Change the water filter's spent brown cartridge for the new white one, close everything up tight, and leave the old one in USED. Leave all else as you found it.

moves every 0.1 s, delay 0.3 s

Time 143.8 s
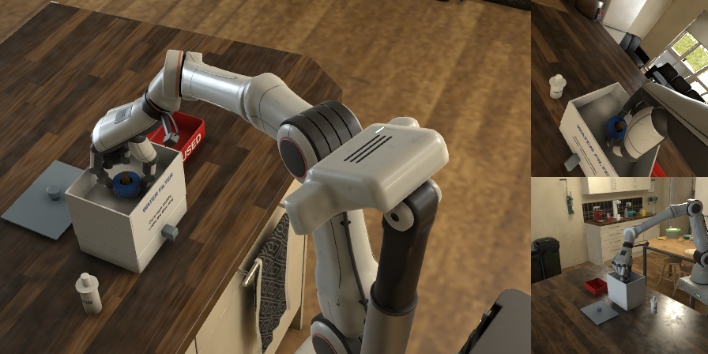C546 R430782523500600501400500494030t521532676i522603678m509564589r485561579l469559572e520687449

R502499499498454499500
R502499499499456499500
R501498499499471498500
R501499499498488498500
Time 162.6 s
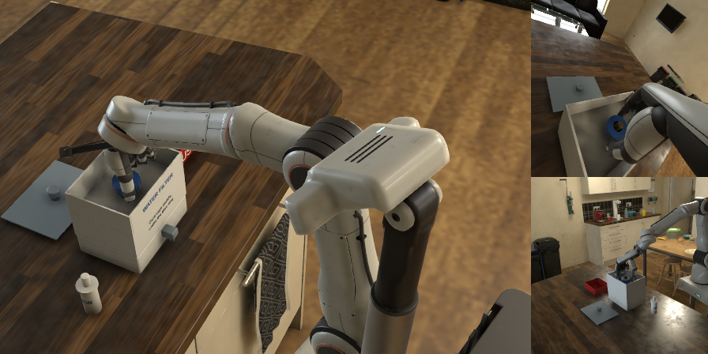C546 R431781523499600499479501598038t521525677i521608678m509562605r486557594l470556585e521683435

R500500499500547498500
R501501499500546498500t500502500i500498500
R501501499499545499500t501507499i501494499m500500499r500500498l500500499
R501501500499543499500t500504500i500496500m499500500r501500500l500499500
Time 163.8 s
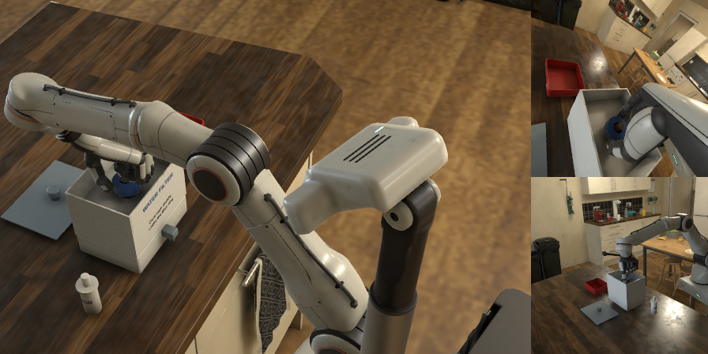C546 R430781523500600500595500531032t521528676i521602678m508562605r486557594l469555585e488702454

R502498499500453501500t501520496m500500496r500500496l501501497
R502498499501453501500m500500496r500501496l500501497
R502498499501453502500m500500496r500501496l500501497
R502498499500458502500i503481496m500500496r500501496l500501497
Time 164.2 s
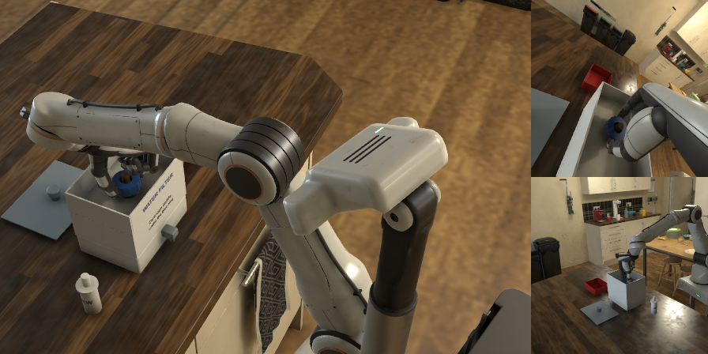C546 R430781523501600499557500582030t522530676i521601678m509562598r486557588l470557579e502691444

R502498499500462502500m500501496r499501496l500501497
R502499499500467501500
R502499499500472501500
R502498499500477502500m500501499r500502499l500501499
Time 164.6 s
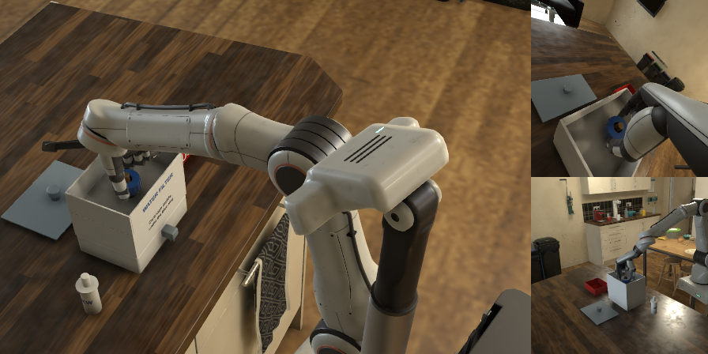C546 R430780523501600500492500600029t522531676i521601678m509562593r486558583l470558575e519684436

R502499499499480502500
R502499499499480501500
R502499500499480500500r499502499
R502499500499480501500
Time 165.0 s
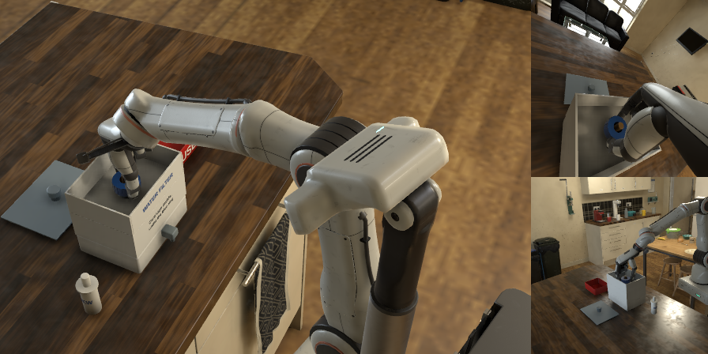C546 R430780523501600500451500587030t522531676i522602678m509563590r486559581l469559573e525682434

R502499500499480501500
R502499500499480500500
R502499500499480500500
R502499500499479501500
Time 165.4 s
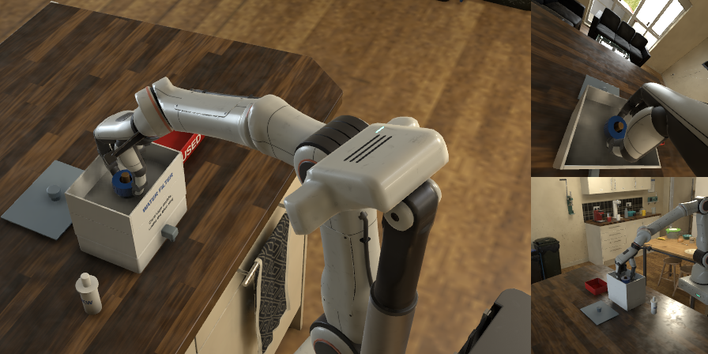C546 R430780523501600500427500568030t522531676i522602678m509564589r485561580l469560572e526682435

R502499499499476501500
R502499499499473500500
R502499500499472500500
R502499500499469500500
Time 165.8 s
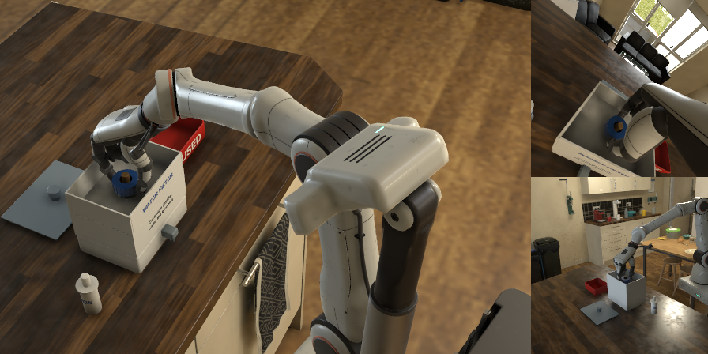C546 R430780523500600500410500543030t522531676i522602678m509564589r485561580l469560572e525683439

R502499499498464500500
R502499500498460500500
R502500500498457500500
R502500499498455499500
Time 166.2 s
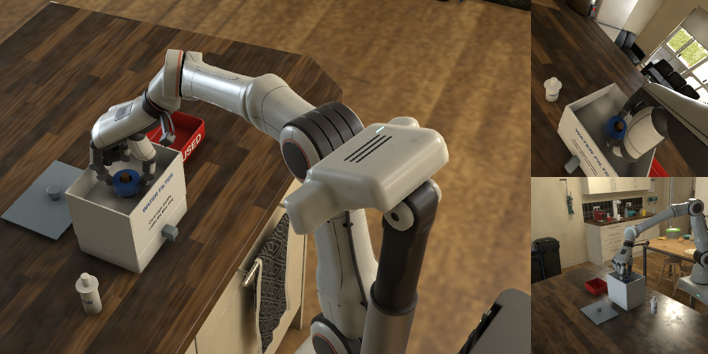C546 R430780523500600501400500507030t522532676i522602678m509564589r485561580l469560572e521686447

R502500499498454499500
R502500499498456499500
R501500499498462498500
R501500499499478498500
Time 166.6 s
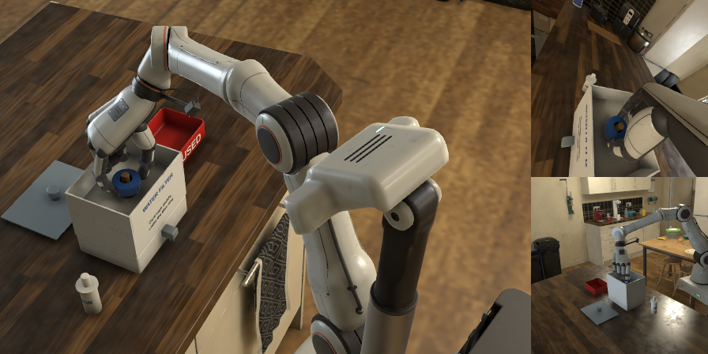C546 R430780523499600501419500441030t521532676i522602678m509564589r485561580l469560572e511694463

hold
R502499499499499499500
hold
hold
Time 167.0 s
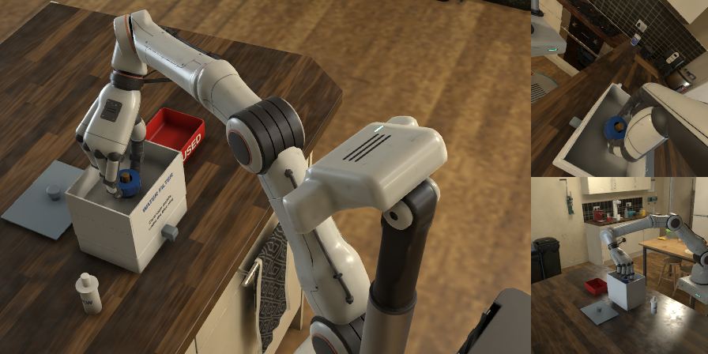C546 R430780523499600501460500408030t520532676i522602678m509564589r485561580l469560572e501705473

R502497499
R502496499
hold
hold
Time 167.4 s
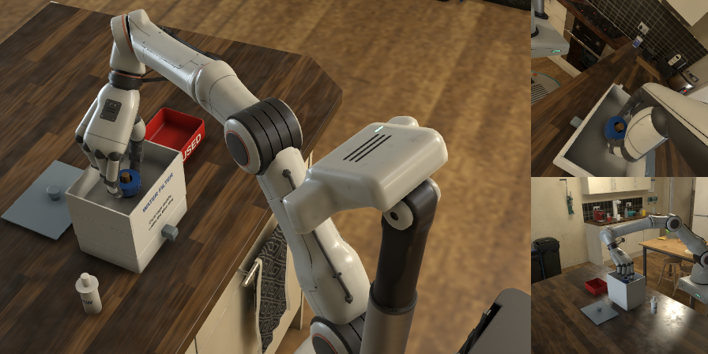C546 R430780523500600500461500408030t520532676i522602678m509564589r485561580l469560572e500706473

R501498499
hold
R501497499
R501490499
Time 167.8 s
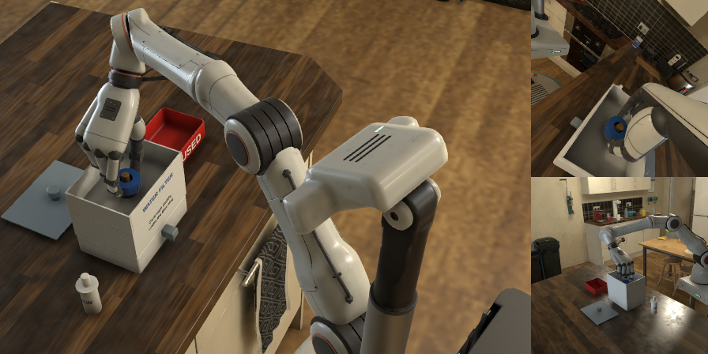C546 R430779523500600500461500408030t520532676i522602678m509564589r485561580l469560572e501706473

R501481500
R501469500t503519496
R502463500500501500500
R506465503500506500500
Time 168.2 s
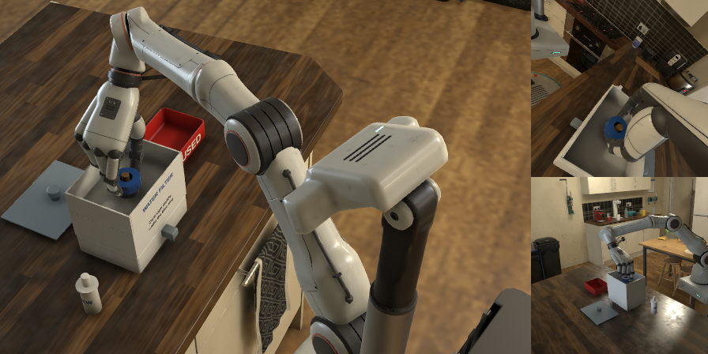C546 R430778523500600500461500408030t521532676i522602678m509564589r485561580l469560572e501706473

R512470508500511499500
R522476515499514499500
R530482521500516500500
R536489525500517501500
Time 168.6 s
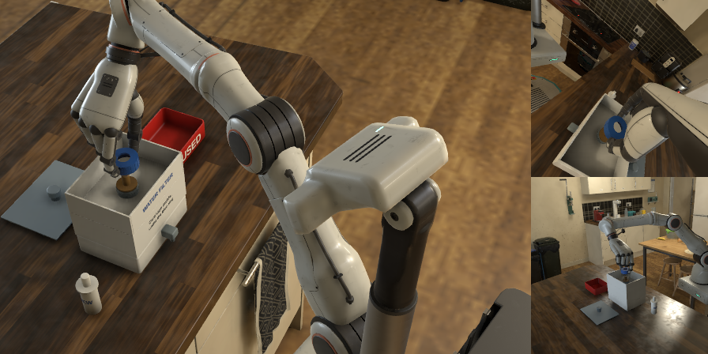C546 R431763523500600500458500409030t522531676i522602678m509564589r485561580l469560572e502705473

R538493525500518500500
R539497526500518500500
R539499527501518500500
R535501523501515500500
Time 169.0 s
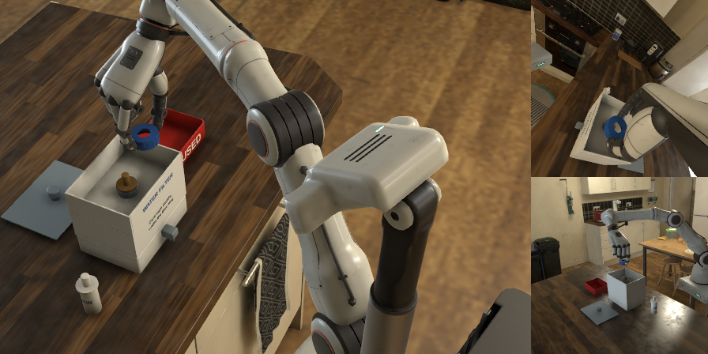C546 R443755532500600500438500422030t522531676i522602678m509564589r485561580l469560572e510701473

R528503518501513500500
R521512514501512499500
R516523510501513499500
R512534506501515500500
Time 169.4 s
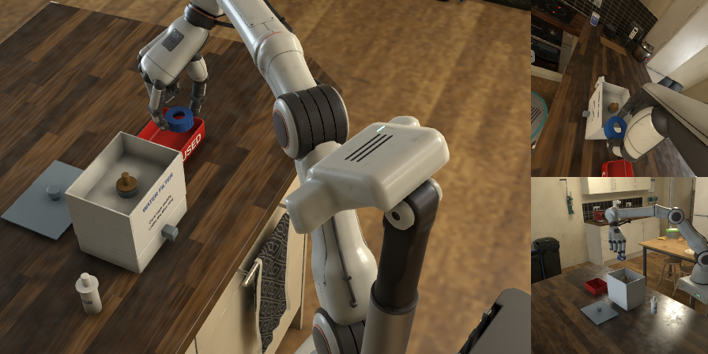C546 R458755544500600499419499441030t522531676i522602678m509564589r485561580l469560572e519698473

R509542504501516500500
R506545502501517500500
R505547501501518500500
R504546500502518500500
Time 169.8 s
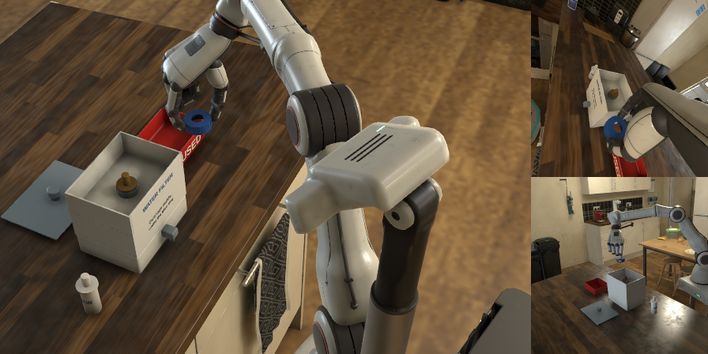C546 R466765550500600499409500459030t522531676i522602678m509564589r485561580l469560572e524696470

R503546500502518500500
R502547499502518500500
R501547498502518501500
R500544498502515501500
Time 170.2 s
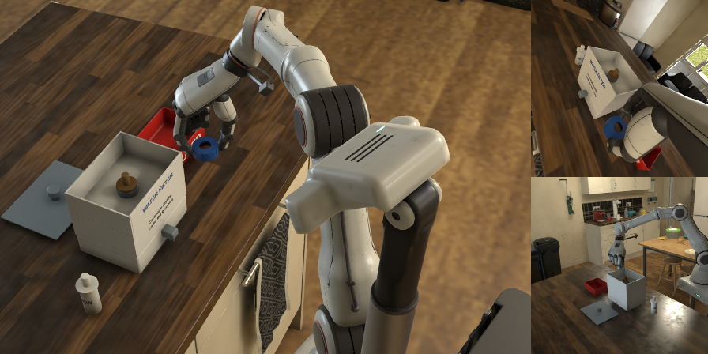C546 R468786552501600498401500485030t522531676i522602678m509564589r485561580l469560572e526693467

R500539498502512500500
R500529498502507500500
R500519498t501514498i502484497
R499508498t500505499i500495499
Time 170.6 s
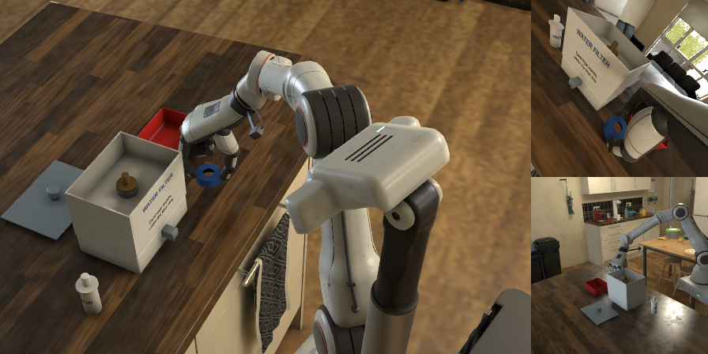C546 R469806552500600498401500511030t522531676i522602678m509564589r485561580l469560572e526693467

Rt500499500i500501500
Ri500502500
Rt500499500i500503500
R500500499t500499500i500503500
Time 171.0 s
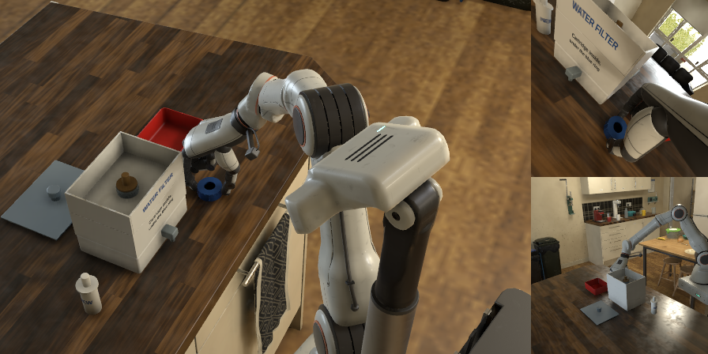C546 R469815552499600499402500518031t522530677i522601678m509564589r485561580l469560572e526694469

Rt500495500i500506500m500499502r500499502l500499502
Rt500495500i500507500m500499508r500500505l500500504
Rm500499508r500497508l500498505
Ri500505501m500500509r500499504l502497508
Rt499500500m500500508r501496506l502496505
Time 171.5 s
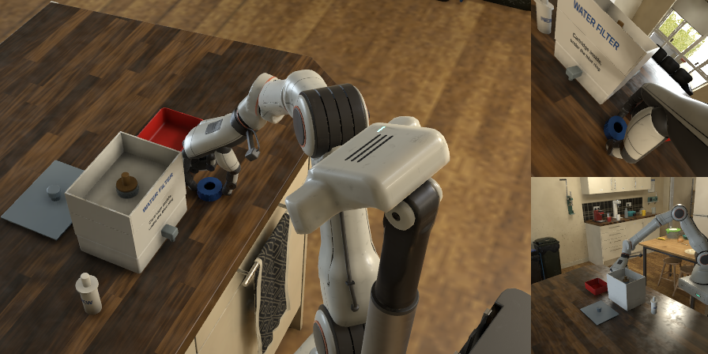C546 R469815552499600500402499517037t522526676i522606678m509563591r485561581l468559573e526694468

R500499499m500500507r500498507l501499503
R500494499i499502500l500500503
R500486499i499501500r500500503l500500503
R500476499i499498500r500501501
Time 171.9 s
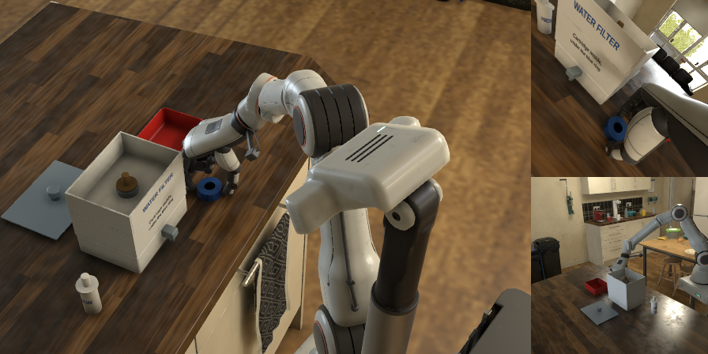C546 R469815552499600500401499517041t522524676i522610678m509562602r486557588l470556581e526694468

R500471499i500497500
R500479500
R501491499
hold
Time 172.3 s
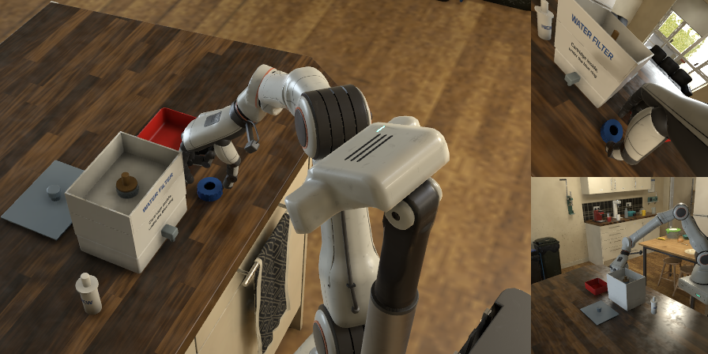C546 R468808552500600500402499517041t521524676i521611678m509562605r486557593l469556584e526692466

hold
R500499499
hold
hold
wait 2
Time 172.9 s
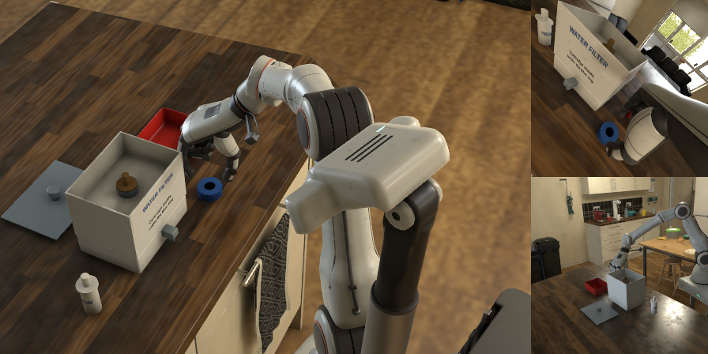C546 R468804552500600500401500517040t521524676i521609678m509562605r486557593l469556584e527691464

R500499499
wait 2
Rt500499500i501502500m500500501
Rt500491502i502512502m499501514
Rt500477502i506523502m498520549
Rt501468500i510533499m498551567
Rt501470497i508522498m501582554
Ri507516496m502560524
Rt500492498i503507498m502536503
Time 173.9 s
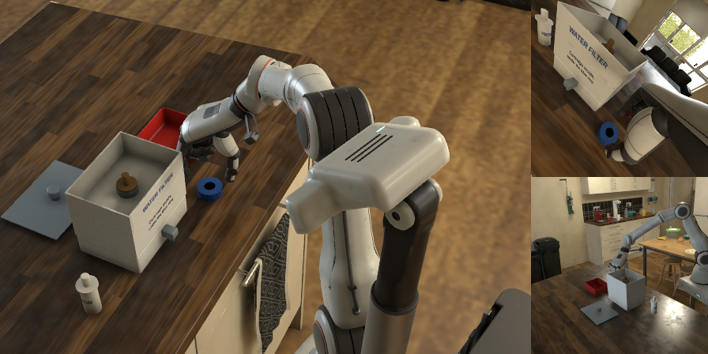C546 R468804552500600500401500517057t521514678i523622680m508563624r486557593l469556584e527691464

Rm501514500
Rm500509500
hold
R500493499t500506501i500491501m500491499
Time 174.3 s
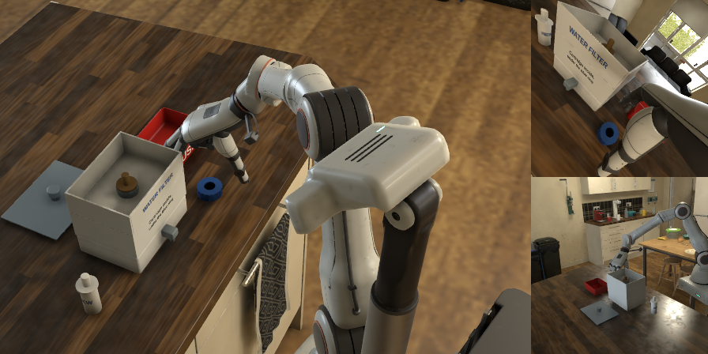C546 R468804552500600500401500517136t522485675i533648677m509640678r486557593l469556584e527691464

R500482499500502500500t500511501i500488501m500488500
R500469499500503501500t500515501i500487500m500488500
R499458498500504501500t500513500i500489500m500488500
R498450498501505501500t500512500i500488500m500488500
